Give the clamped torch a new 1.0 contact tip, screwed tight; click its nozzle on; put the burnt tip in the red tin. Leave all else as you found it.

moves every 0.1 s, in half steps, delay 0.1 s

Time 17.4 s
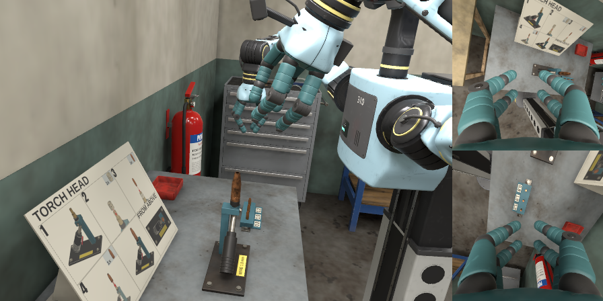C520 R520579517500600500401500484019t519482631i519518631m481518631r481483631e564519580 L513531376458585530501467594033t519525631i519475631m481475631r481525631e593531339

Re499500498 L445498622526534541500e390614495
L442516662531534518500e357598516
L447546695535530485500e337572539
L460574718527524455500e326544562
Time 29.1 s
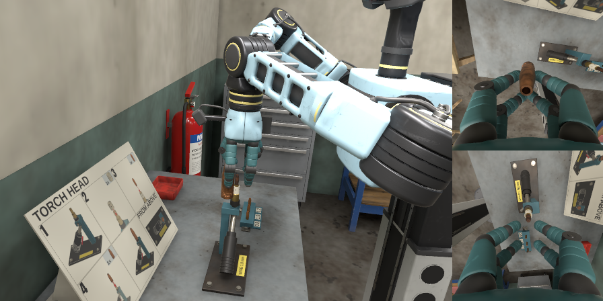C520 R513588463500600500409500540019t519482631i519518631m481518631r481483631e538505530 L508572407499600500502500600016t519516629i519484630m481495630r481505630e555536348

R516520488498630501500e520472459
R512522487498624501500t500501500i500499500m500499500r500501500e517476456
R509528489500594500500t500504499i500494498m500494498r500507498
R505530493500562500500t500501500i500499500m500499500r500501500
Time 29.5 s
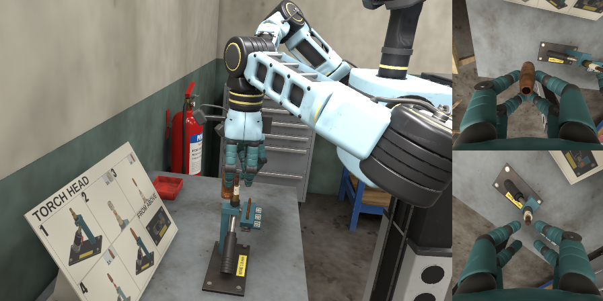C520 R515591461500600500449500586019t519482631i519518631m481518631r481483631e540502525 L508572407499600500502500600016t519516629i519484630m481495630r481505630e555536348

R503524497t500505498i500492497m500492497r500508497
Rt500499501i500501501m500501501r500498501
hold
Rt500498501 Lt500474487
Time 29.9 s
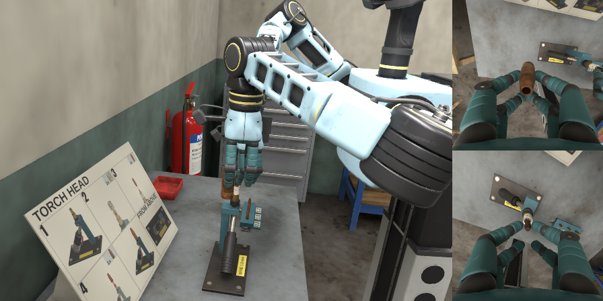C520 R515596460500600500474500597012t519485631i519513630m481513630r481487630e541501521 L508572407499600500502500600016t519516629i519484630m481495630r481505630e554536348

hold
hold
hold
hold
hold
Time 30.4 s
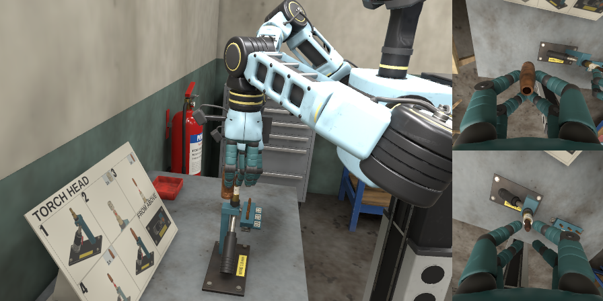C520 R515596460500600500474500596015t519484631i519516631m481516631r481484631e541501521 L508572407499600500502500600016t519516629i519484630m481495630r481505630e555536348

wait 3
Rt500505500i500495500m500495500r500505500
hold
Rt500505500i500495500m500495500r500505500
Rt500505500i500495500m500495500r500506500
Rt500501500i500500499m500495500r500505500
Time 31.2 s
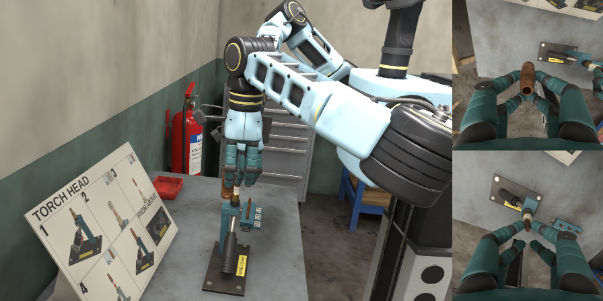C520 R515596460500600500474500596008t519488631i519512631m481511631r481489631e541501521 L508572407499600500502500600016t519516629i519484630m481495630r481505630e555536348

Rm500495500r500505500
Rt500502499i500498499m500497500
Rt500514494i500479491m500483491r500517491
Rt500525486i500464478m500468477r500532477 Li500544465
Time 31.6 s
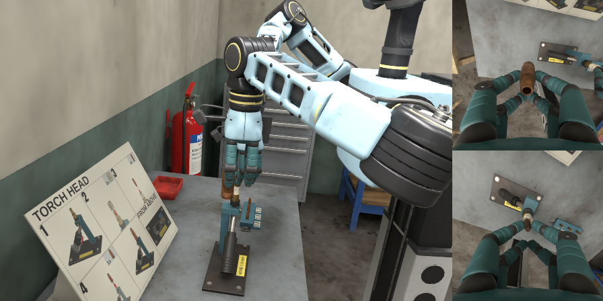C520 R515596460500600500474500596006t519490631i519511631m481506631r481494631e541501521 L508572407499600500502500600016t519516629i519484630m481495630r481505630e555536348

Rt500532478i500456464m500460464r500540463
R503498503i500457465r500539464
hold
Rt500530480m500462466r500538465
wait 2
R499498511500454500500
R496498517500408500500e481524533
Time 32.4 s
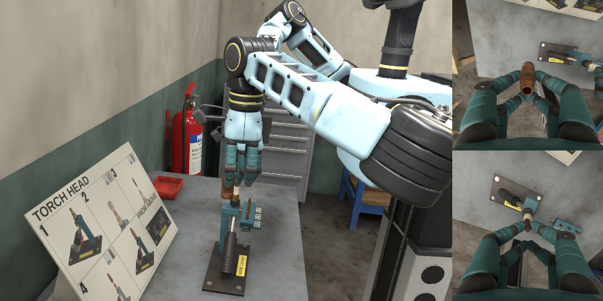C520 R515596460500600500473500596003t518491630i519510631m481505630r481496630e540502521 L508572407499600500502500600016t519516629i519484630m481495630r481505630e554536348

R490498522500370500500e474534544
R486498520498354501500e473540542
R482498519500350500500e472544541
R479498513500348500500e474544534
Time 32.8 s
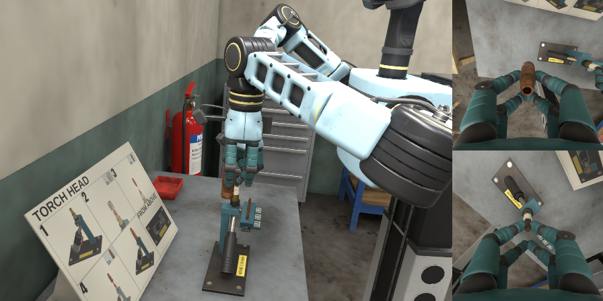C520 R514596462500600501426500567003t519491630i519510631m481505630r481496630e537506526 L508572407499600500502500600016t519516629i519484630m481495630r481505630e554536348

R477498507500348500500e474546525
R476498503500346500500e476544518
R476498497500346500500e476544513
R478498493500346500500e478542506
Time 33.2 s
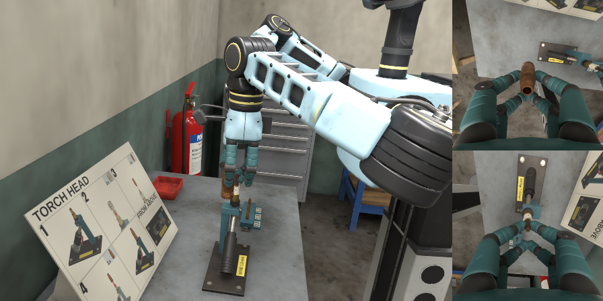C520 R511596463500600500401500490003t519491630i519510631m481505630r481496630e533512531 L508572407499600500502500600016t519516629i519484630m481495630r481505630e555536348

R481498487500348500500e480540499
R486498483500348500500e482538495
R489498481500348500500e484536490
R494498478500348500500e485534489
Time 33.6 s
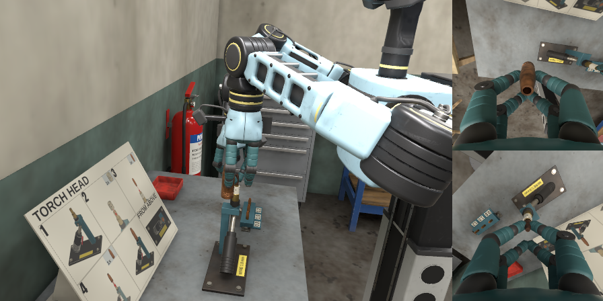C520 R507596462500600501441500419003t519491630i519510631m481505630r481496630e530519531 L508572407499600500502500600016t519516629i519484630m481495630r481505630e555536348

R499498477500346500500e487532485
R504498478500346500500e488528486
R510498478500346500500e490526485
R514498480500348500500e491524489
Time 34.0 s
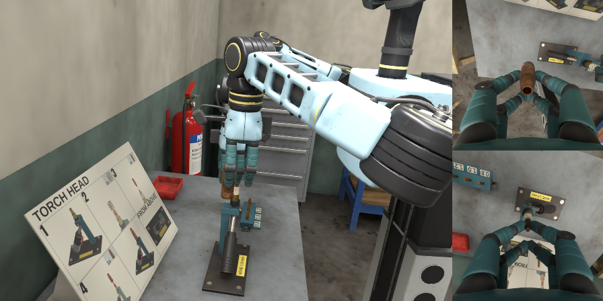C520 R506596458500600500521501402003t519491630i519510631m481505630r481496630e528524529 L508572407499600500502500600016t519516629i519484630m481495630r481505630e555536348

R520498483500348500500e492522491
R524498487500348500500e493522495
R525498492500346500500e495520497 Li501544464
R527498498502346499500e496518501
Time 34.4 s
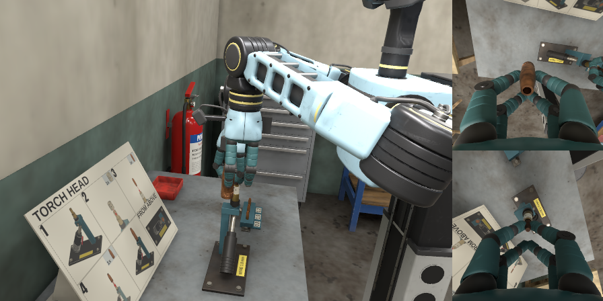C520 R509596454499600500591500459003t519491630i519510631m481505630r481496630e526528528 L508572407499600500502500600016t519516629i519484630m481495630r481505630e555536348

R528498502500346500500e497516505
R528498508500348500500e496516511
R525498513500348500500e498516515
R522498516500356500500e498516515
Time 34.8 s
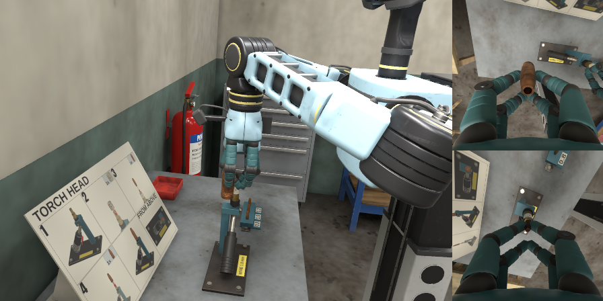C520 R513596454500600500591500541003t519491630i519510631m481505630r481496630e526530530 L508572407499600500502500600016t519517630i519484630m481495630r481505630e555536348

R516498515500394500500
R509498511500438500500
hold
hold
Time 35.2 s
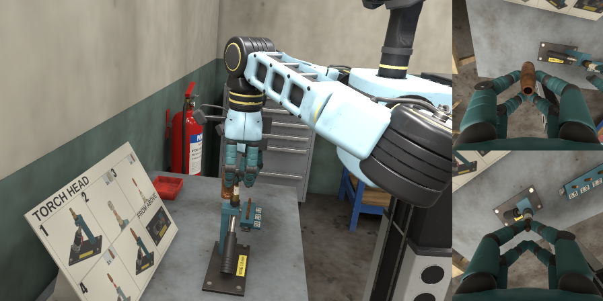C520 R515596456500600500555500583003t519491630i519510631m481505630r481496630e526532532 L508572407499600500502500600016t519517630i519485630m481495630r481505630e555536348

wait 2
R503496503500498500500t500516492i500475486m500478486r500523486
R503496503500504500500t500501500i500501500m500499500r500499500
R497496497500544500500t500498500i500502500m500502500r500498500
R491496492500594500500t500496500i500504500m500504500r500496500e501490486
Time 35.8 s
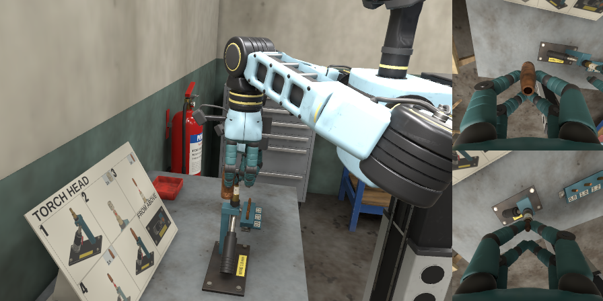C520 R515595456500600500555500584006t519490631i519511631m481506630r481494631e526532532 L508572407499600500502500600016t519517630i519485630m481495630r481505630e555536348

R485498489500632500500t500491500i500508500m500511500r500490500e501486480
R482498492501648502500t500490499i500509499m500511500r500489500e503482482
R481498493500652503500t500495500i500505500e502484485
R479500500500654503500e502486487
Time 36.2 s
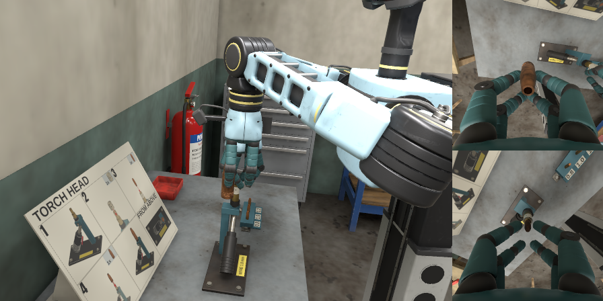C520 R513595455500600500591500541019t519482631i519518631m481514631r481487631e526530529 L508572407499600500502500600016t519517630i519485630m481495630r481505630e555536348

R478498506498654501500e503486495
R479498510498652501500e504484499
R481498514498652501500e505482503
R485500519500652500500e507480505
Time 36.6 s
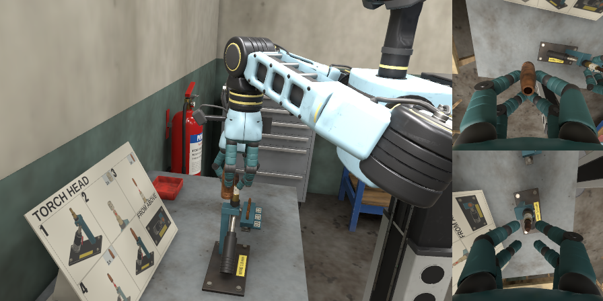C520 R509595455500600500591500459022t519481631i519520631m481518631r481482631e527528528 L508572407499600500502500600016t519517630i519485630m481495630r481505630e555536348

R488500523500654500500e507480508
R493498525500654500500e509478511
R498498525498654501500e511476512
R502498527498652501500e512474514
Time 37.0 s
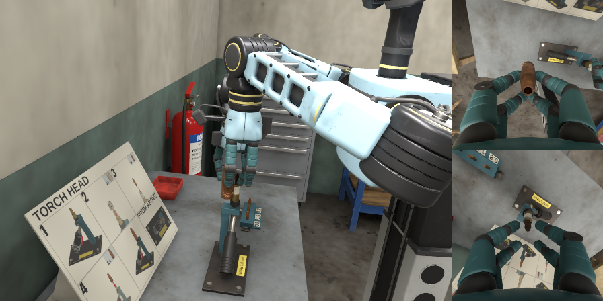C520 R506595458500600501521501402022t519481631i519519631m481518631r481482631e528523530 L508572407499600500502500600016t519517630i519485630m481495630r481505630e555536348

R508498525498652501500e513470512
R513498524500652500500e514470509
R518500521499652498500e515468505
R521500518499654498500e517466504
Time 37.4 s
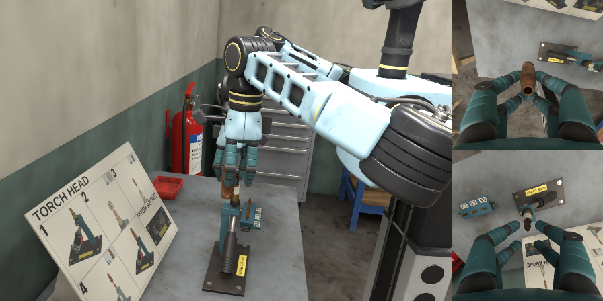C520 R507595461499600500442500419022t519481631i519519631m481518631r481482631e530518532 L508572407499600500502500600016t519517630i519485630m481495630r481505630e555536348

R523500514500654500500e518462500
R525498510500654500500e519462491
R525498505500652500500e521460484
R526498499500652500500t500505500i500495500m500496500r500504500e521460479
